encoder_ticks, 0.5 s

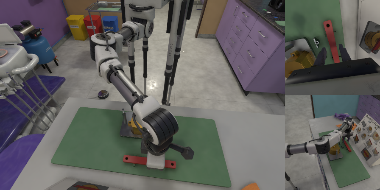R joints 5 99 -99 66 102 -86 133, 803 301 60, -1 0 -100, 95 30 -1, 42. Torso joints 632. Base. Camera 965 336 565, -61 -29 -74, -41 91 -1
2101,3175,923,2804,3210,1070,3560,42,632,0,0,2048

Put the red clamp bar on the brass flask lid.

2101,3151,916,2804,3190,1087,3562,42,632,0,0,2048
